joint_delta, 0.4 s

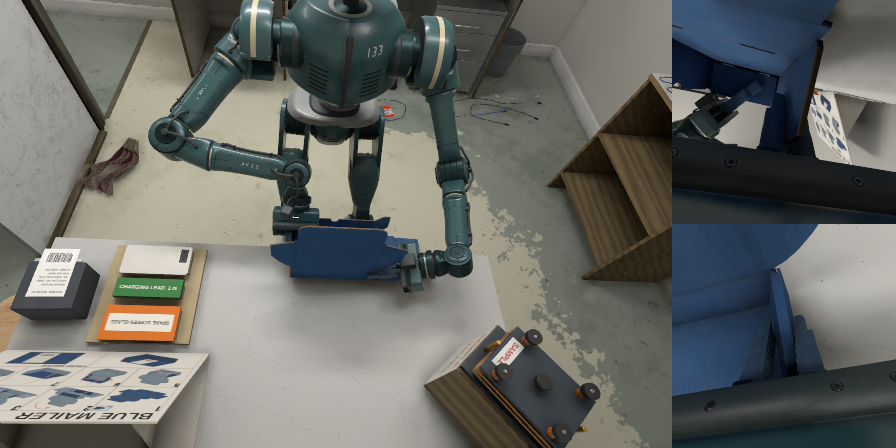R joints 65 36 -89 118 24 -83 86, 485 -100 838, 67 0 -75, 0 -100 0, 19. L joints 35 21 -20 71 93 -84 104, 529 92 849, 0 -92 -40, 100 0 0, 3. Torso joints 352. Base. Camera 908 -82 1687, -52 9 -85, 0 99 10

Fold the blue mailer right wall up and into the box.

R497499498495493496504488 L500499499499500498500497 B500500500
